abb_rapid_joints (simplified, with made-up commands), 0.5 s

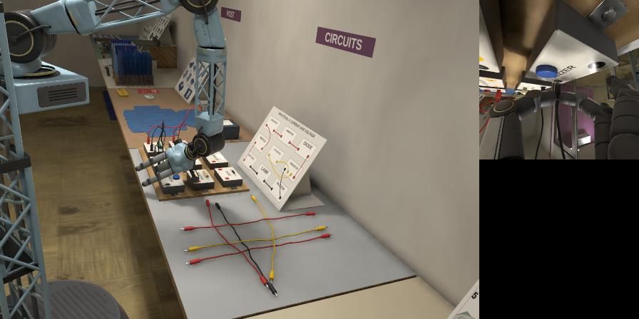R joints 44 67 2 112 43 52 93, 445 -133 73, -3 79 -61, -100 -3 1, 4, tips 0 -17 158, 30 95 176, 0 10 161, -30 94 176. Torso joints 708. Base. Camera -431 -1201 712, 72 58 -39, 65 -75 8
MoveAbsJ [43.6,67.1,2.0,111.8,43.1,51.8,93.5], v10, fine, tool0;
g_MoveTo 3.6;
Set_thumb [0.0,-16.8,158.4];
Set_index [30.3,94.7,176.2];
Set_middle [0.0,10.1,161.4];
Set_ring [-30.3,94.1,176.1];
Set_torso [707.7];
Set_base [0.0,0.0,0.0];

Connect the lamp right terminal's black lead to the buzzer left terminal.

MoveAbsJ [43.6,68.0,2.1,111.3,43.3,51.4,93.3], v10, fine, tool0;
g_MoveTo 0.0;
Set_thumb [0.0,0.2,147.3];
Set_index [30.3,93.8,176.2];
Set_middle [0.0,-15.9,142.4];
Set_ring [-30.3,94.2,176.1];
